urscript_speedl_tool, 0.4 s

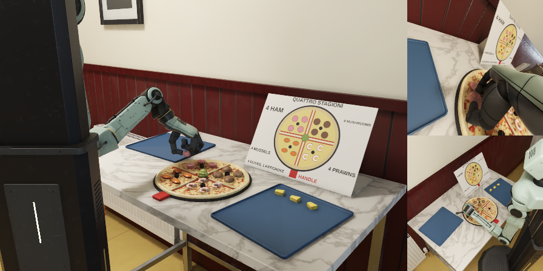R -72 483 1307, -1 100 0, 100 1 -4, 13, tips 22 34 129, 24 78 130, 8 54 79, -13 51 70. Base. Camera 1390, 0 29 96, 100 1 0

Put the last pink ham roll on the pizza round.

speedl(in_tool([-0.146, 0.129, 0.018, 0.01, 0.01, -0.21]), a=5)
rq_move(255)
set_thumb([0.000, 0.006, -0.001])
set_index([0.000, 0.000, 0.000])
set_middle([0.000, 0.000, -0.004])
set_ring([0.000, 0.003, -0.005])
set_base([0.000, 0.000, 0.000])
